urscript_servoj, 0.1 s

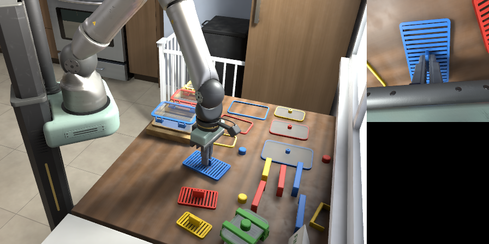R joints 30 38 -28 113 30 36 -19, 328 -374 31, 0 0 -100, -85 -53 0, 5. Torso joints 495. Base. Camera -36 -1087 686, 31 78 -55, 93 -37 1
servoj([0.5170, 0.6603, -0.4940, 1.9752, 0.5184, 0.6278, -0.3371])
rq_move(244)
set_torso([0.495])
set_base([0.000, 0.000, 0.0000])

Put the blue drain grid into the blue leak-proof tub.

servoj([0.4643, 0.5820, -0.5438, 1.9892, 0.4640, 0.6897, -0.2869])
rq_move(255)
set_base([0.000, 0.000, 0.0004])
